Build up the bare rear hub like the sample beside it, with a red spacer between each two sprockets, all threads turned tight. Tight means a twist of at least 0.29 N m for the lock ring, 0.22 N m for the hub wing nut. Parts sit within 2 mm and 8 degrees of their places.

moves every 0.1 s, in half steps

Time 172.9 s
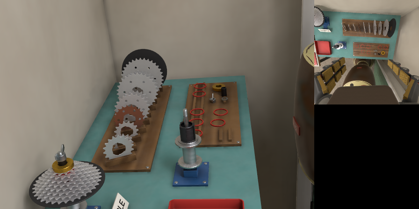C526 R511540522500600500506500600132e608442494

R503498500
B500505500
B502517500
B503531499
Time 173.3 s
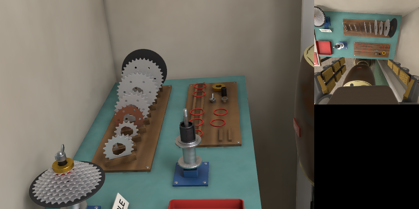C526 R511540521500600500506500600132e608442491

B504543499
B505550500
B505550500
B504544499
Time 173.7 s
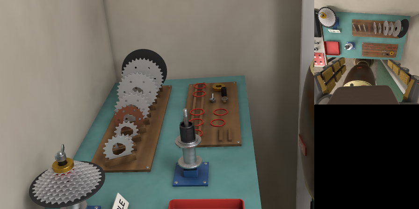C526 R507540495500600501506499600132e605442471

B503534499
B501519500
hold
hold
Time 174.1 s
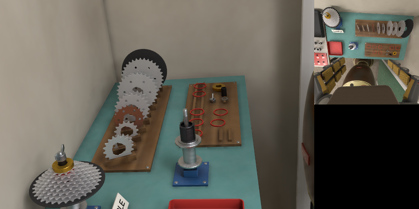C526 R507540490500600500506500600132e603442462

hold
hold
hold
R502496496
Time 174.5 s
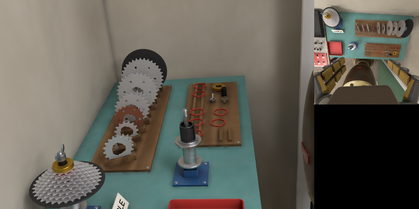C526 R506540490500600500506500600132e603442462

hold
hold
hold
R502498503500500500460
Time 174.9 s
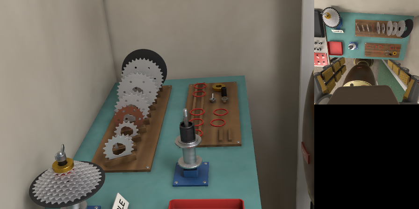C526 R506540490500600500506500600132e603442462

R496506515500500500460
R491516532500500500460
R485530556500502500500
R479542576
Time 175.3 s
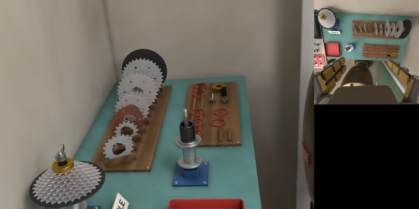C526 R503545499500600500507500600129e598443464

R476550585
R474552589501502502460
R474550589501502502460
R473550588501502502460
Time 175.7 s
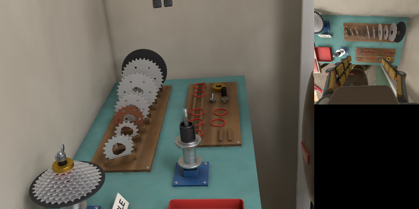C526 R497557518500600499508501600096e584447473

R475552586501502502460
R475552586501502502460
R473552588503502500460
R473550588503502500460
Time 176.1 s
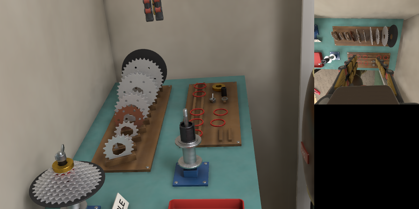C526 R490569537501600498510502599059e571454485

R473550588502502503460
R473550588502502503460
R473550585
R473552585
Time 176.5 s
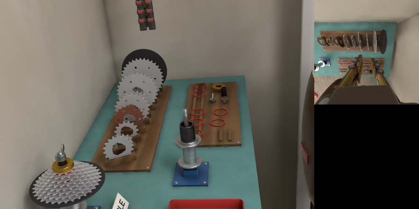C526 R485580555500600498511502599027e560465499

R472552586501502502500
R472550586
R474548582
R477544572504502502500
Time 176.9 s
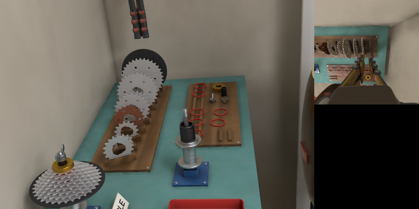C526 R478593576500600497512503599014e551479513

R486540545
R495532516
R501516502
R502502499501500502500
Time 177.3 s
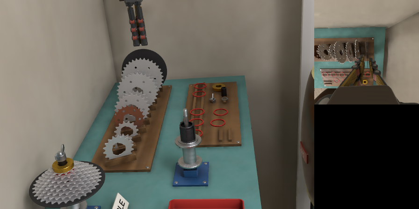C526 R476599580500600498513502599014e548486517

hold
hold
hold
hold
R504492495
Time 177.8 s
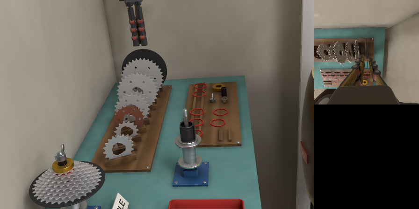C526 R476600580500600498513502599014e548486518

R504490495
R504492495
R502496496
hold
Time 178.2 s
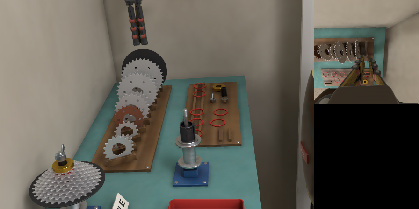C526 R476599580499600498513502599015e548485517

hold
hold
hold
hold
R501508502
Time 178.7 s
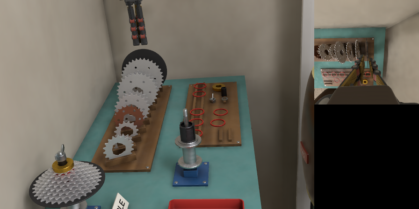C526 R476599580499600498513502599014e548485517

R499518506497500500500
R500524503
R500520500
R502520496
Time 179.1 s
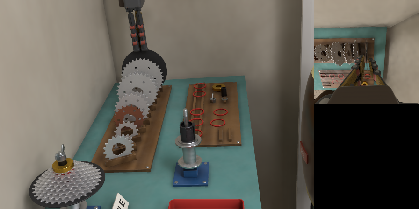C526 R475605581500600497513503599014e546489519

R502518496
R505512496
R503502498
hold
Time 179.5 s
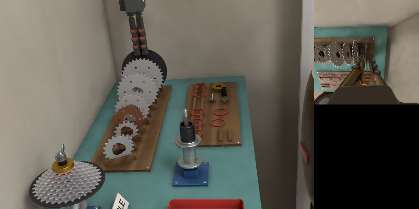C526 R476607581500600497513503599014e546490520

R502494499500500500486
hold
hold
hold
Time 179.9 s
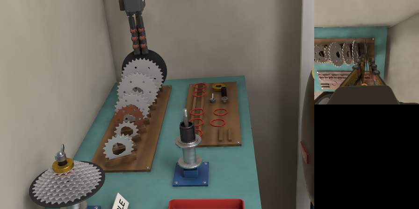C526 R476607581500600497513503599007e546490520

hold
hold
hold
hold
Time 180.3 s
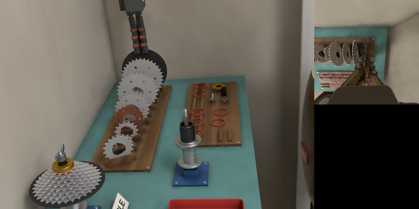C526 R476607581500600497513503599001e546490520

hold
hold
R502494496
R503478498
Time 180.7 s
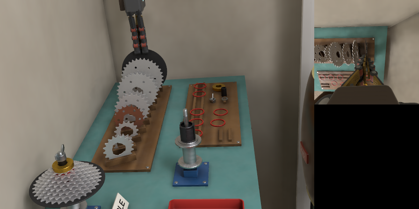C526 R476607581500600497513503599001e546490520

R502458499
R501434494507500500500
R500418490515500496500
R499406486521502494500
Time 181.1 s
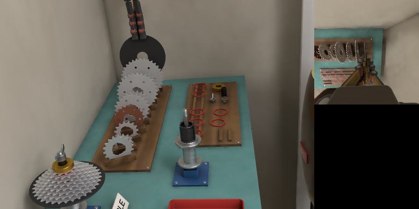C526 R476593580501600504513496599001e548483515

R499406478524502495500
R500410467525502494500
R505420449525502494500
R510440423525502494500
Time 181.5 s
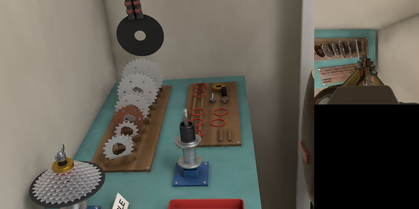C526 R475576573504598520514479597001e553471502

R515462404525502494500
R517484395525502494500
R517500392525504494500
R514510392525504494500
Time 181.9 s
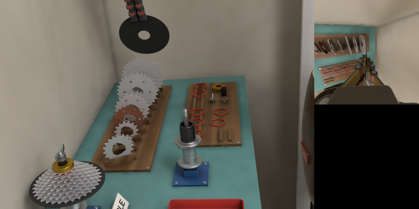C526 R479573548509590542515457589001e558462484

R515512394524502492500
R518512394524502492500
R518512394524502495500
R518512394524502495500
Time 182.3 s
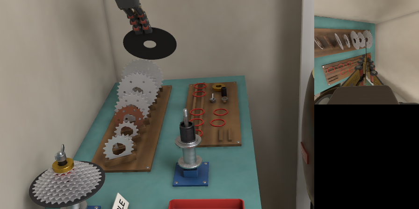C526 R482576525513580558514440579001e558461471

R517512395524504495500
R516514398525504494500
R516516398525504494500
R517518400525502494500
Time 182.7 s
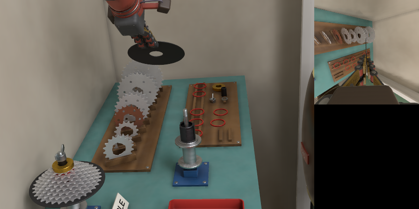C526 R485580502518567572513425565001e554464458

R517518400524502495500
R517520402522504493500
R518518404524504492500
R517520405525504494500
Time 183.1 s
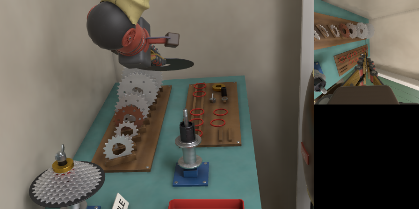C526 R489584480522551583510414550001e546472443

R517520405525502494500
R519522406525502494500
R519522406524504495500
R519522408524504495500
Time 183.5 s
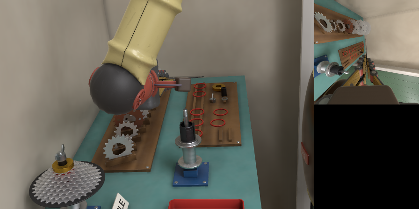C526 R492588461524535591508406534001e539485426

R517522410525504494500
R519530411525504494500
R517540420524504495500
R514554445518502494500
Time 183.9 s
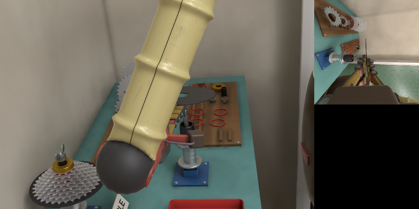C526 R496597439527515595504401514001e534502410

R508564471512502496500
R506558491506502498500
R504544502
R504522505
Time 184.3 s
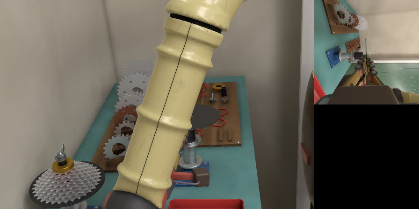C526 R496608436528510596503400509001e530516405

hold
hold
R501498502
hold
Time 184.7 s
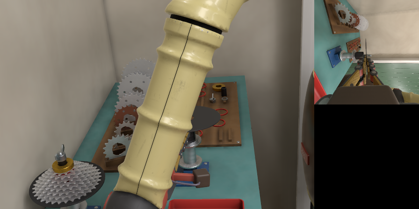C526 R496609436528510596503401510001e530517405

R501498504
R502500506
hold
hold
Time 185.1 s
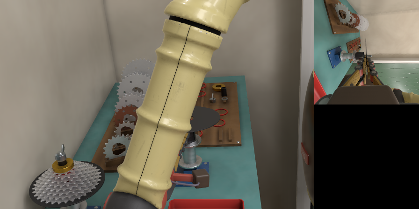C526 R496609437528510595503401510001e529517405

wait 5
R502496503
R504494502
hold
hold
hold
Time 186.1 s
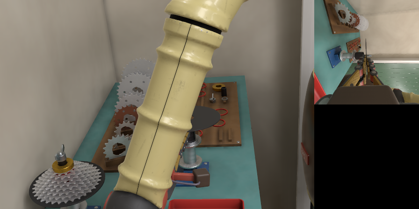C526 R496609437528510595503401510001e530517405

hold
hold
R502496503
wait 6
R503500500
R503504500
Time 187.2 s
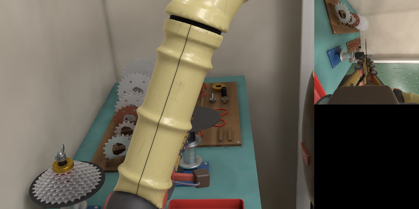C526 R496609437528510595503401510001e530517405

R503508500498500501500
R503508500
R504506499498500501500
R503504500
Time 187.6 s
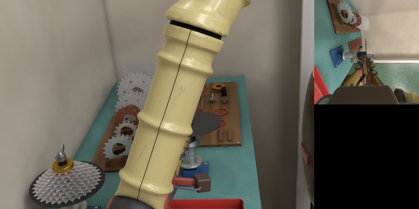C526 R497611436528511595503401511001e529518404

R500504500
R500504500
R503504500
R503504500
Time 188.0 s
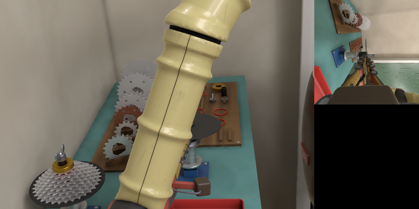C526 R496613436528511595504401511001e529520404

R503506500
R503508500503500500500
R503508500
R501508502
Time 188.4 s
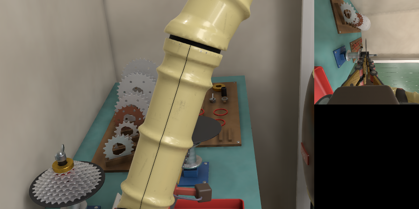C526 R496615436528510596503400509001e528523403

R501508502500500500500
R503508500502500499500
R503508500
R501508502
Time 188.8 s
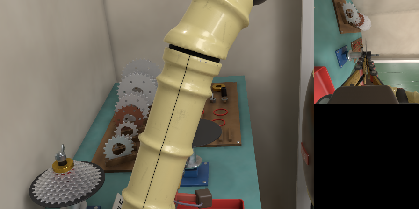C526 R496618436528509596503400508001e528525403

R501508502501500502500
R503508500503500500500
R503508500
R503508500502500499500
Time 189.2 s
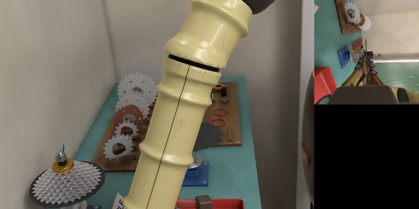C526 R496621436528507596503400507001e527528403

R501504502
hold
R504498502
hold
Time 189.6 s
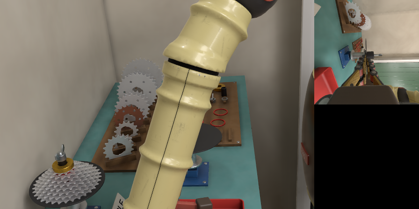C526 R496622436528507596502400506001e527530402

hold
R501496502500500500510
R501496502500500500503
R500496493
R495494476
R490478463496500501508
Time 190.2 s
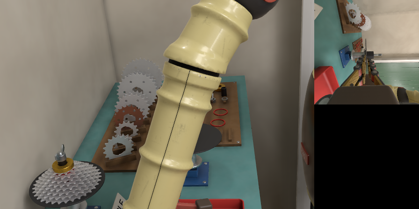C526 R496621434528507596502400506008e527530401

R490450467485498504500
R492426496476498505500
R494424542472498506500
R491442582469498506500
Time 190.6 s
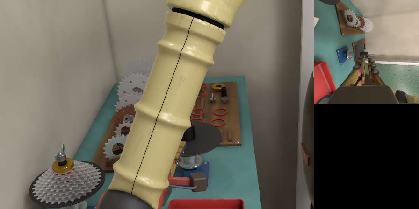C526 R493609433525522594505402521009e532512405

R487464600469498506500
R485482604469498506500
R486490605469498506500
R486490605469496506500
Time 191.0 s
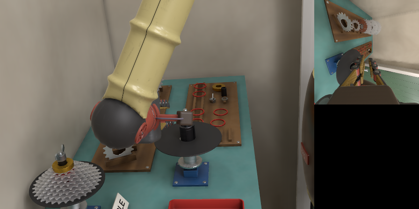C526 R490604455522544587508410543014e535492423

R487492607469496506500
R489492608469496506500
R487492610469496506500
R487492610469496506500
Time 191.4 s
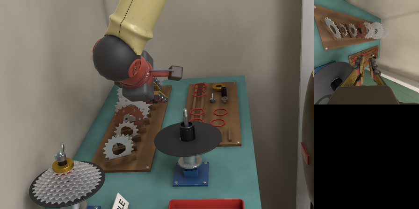C526 R487603476519561577510421561014e541479442

R487494610470496507500
R487494610470496507500
R486492608469496506500
R487492610469498506500
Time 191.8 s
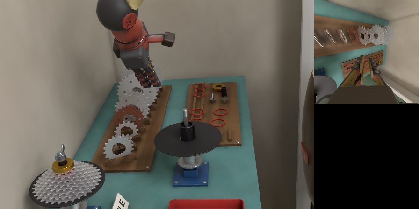C526 R483602502513580559511440579014e547471460

R487494610470498507500
R487494610470496507500
R487494610470496507500
R487494610470496507500
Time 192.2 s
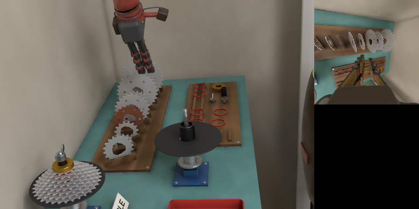C526 R480601526509592539512461591014e550469477

R487494610470496507500
R486494608470496507500
R487494607470496507500
R487496607472496506500
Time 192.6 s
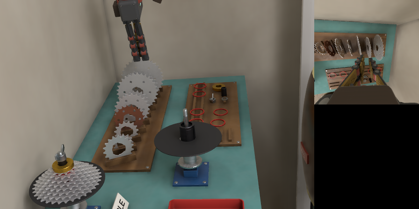C526 R476600551504599516511483598014e549473496

R487496602472496506500
R491502582478496507500
R496516548486498505500
R502520516494500502500
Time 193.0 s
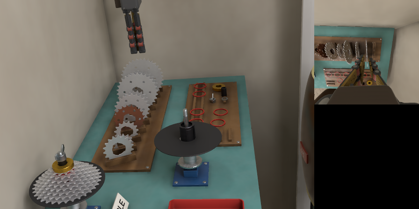C526 R474602569500600498509502600014e547483512

R502508499
R502498496
hold
hold
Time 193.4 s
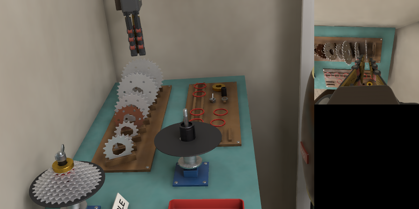C526 R474604569500600498509502600014e546484513

hold
hold
R501496494
hold
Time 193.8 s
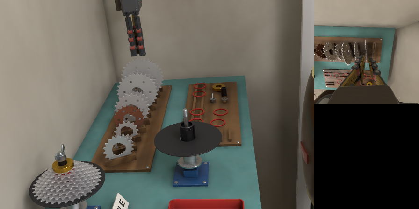C526 R474604569500600498509502600014e546484513

hold
hold
hold
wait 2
R502508496
